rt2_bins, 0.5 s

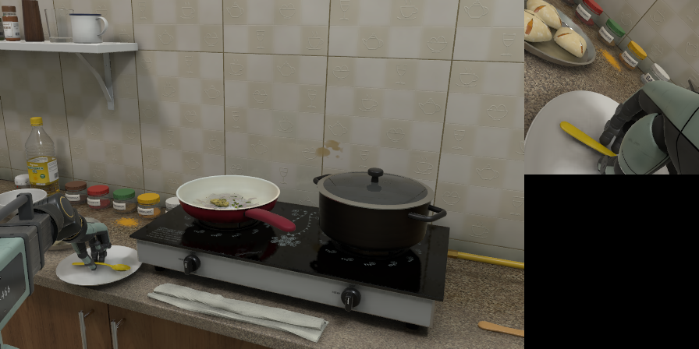R 263 624 24, 17 10 -98, 51 84 17, 10, tips 15 35 124, 24 61 125, 6 60 125, -10 41 62. Camera 231 -488 574, 37 88 -30, 92 -38 1

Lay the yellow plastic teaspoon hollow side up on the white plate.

0 128 128 128 128 128 128 119 128 111 128 128 141 128 128 142 128 128 127 130
